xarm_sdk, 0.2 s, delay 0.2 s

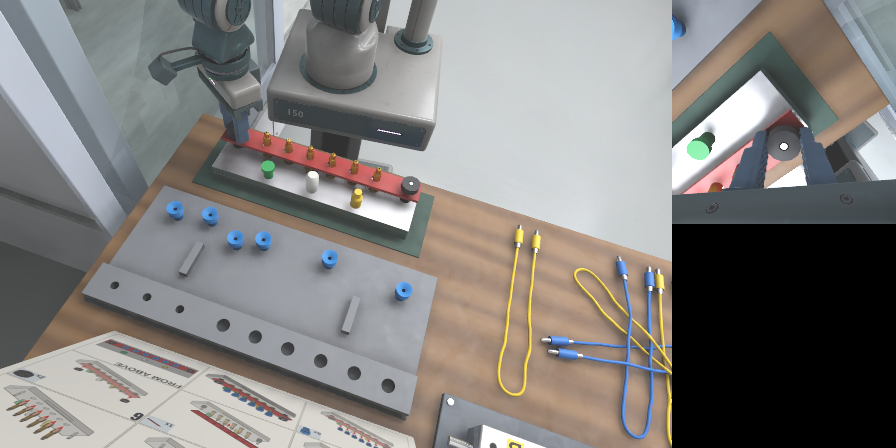R 344 -127 64, 0 0 -100, -68 -74 0, 28. Camera 812 80 588, -53 -2 -85, -18 98 9
arm.set_servo_cartesian([344.1, -126.6, 64.4, -179.8, 0.0, -42.7])
arm.set_gripper_position(219)

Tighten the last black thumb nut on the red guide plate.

arm.set_servo_cartesian([344.1, -126.5, 64.3, -179.8, 0.0, -94.6])
arm.set_gripper_position(118)
